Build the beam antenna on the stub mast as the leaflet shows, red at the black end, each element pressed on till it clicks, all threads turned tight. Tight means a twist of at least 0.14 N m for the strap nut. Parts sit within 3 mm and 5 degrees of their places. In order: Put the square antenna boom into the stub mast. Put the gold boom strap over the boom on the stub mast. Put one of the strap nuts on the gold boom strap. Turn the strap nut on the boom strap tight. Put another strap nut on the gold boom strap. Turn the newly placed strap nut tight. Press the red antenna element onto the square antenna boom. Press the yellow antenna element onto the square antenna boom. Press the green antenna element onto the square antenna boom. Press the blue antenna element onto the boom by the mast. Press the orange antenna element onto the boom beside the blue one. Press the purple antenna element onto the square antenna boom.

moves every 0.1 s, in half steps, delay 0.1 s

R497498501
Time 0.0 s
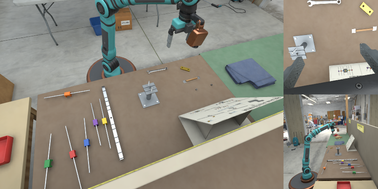C558 R550610397500600500590500543110

R497498501 E490503
E467509
E442516
E430519
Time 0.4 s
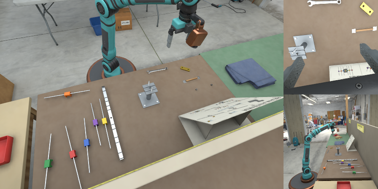C558 R550610397500600500590500543110

E440516
hold
hold
hold
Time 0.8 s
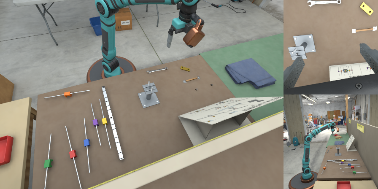C558 R550610397500600500590500543110

hold
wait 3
E509508
E533529
E565558
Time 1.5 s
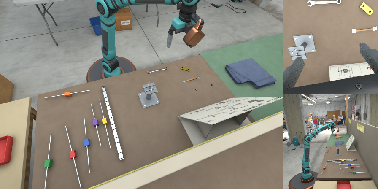C558 R550610397500600500590500543110

E591581
E600590
E587579
E557552
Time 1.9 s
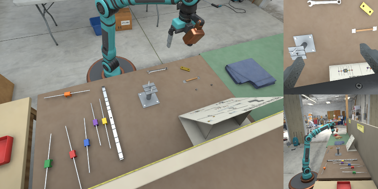C558 R550610397500600500590500543110

hold
hold
hold
hold
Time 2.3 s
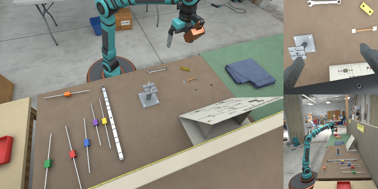C558 R550610397500600500590500543110

hold
hold
R477510489495500497460
R454526476489502495460
R425544457484502492460
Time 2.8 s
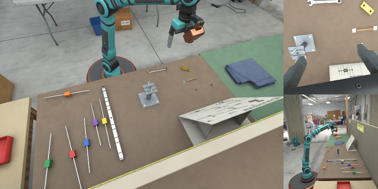C558 R548612396500600498590500543078

R404556445480502491462
R393566436476502489500
R387568434475502488500
R385570433473502487500
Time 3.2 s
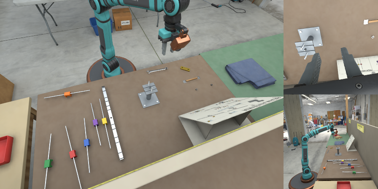C558 R533622387506599487591500542040

R385570434473504487500
R386570432473504488500
R386570433474504490500
R386570432474502490500
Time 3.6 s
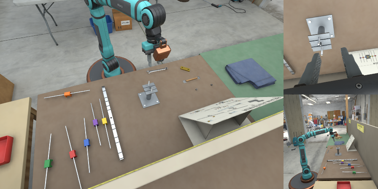C558 R516633376512596474591499540040

R386570432474502491500
R385570432472502490500
R385570433472504488500
R385570433472504488500
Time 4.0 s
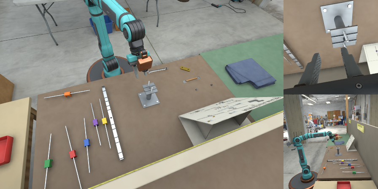C558 R500643366517591462592500540040

R385570433473504491500
R385568434473504491500
R385568432472504490500
R385568433472504490500
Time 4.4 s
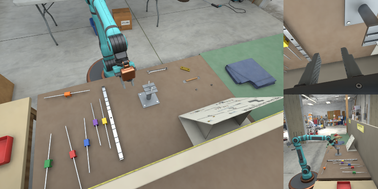C558 R481656354522583448592499538040

R385570431471504490500
R387572433473504491500
R391574433473504491500
R403574435477504493500
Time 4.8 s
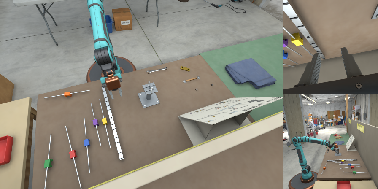C558 R464668344526573437593499537040

R417570439483504495500
R442562450
R466552461
R485534477
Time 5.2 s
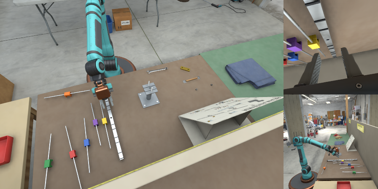C558 R453678335526568432593500536040

hold
hold
hold
R499498502
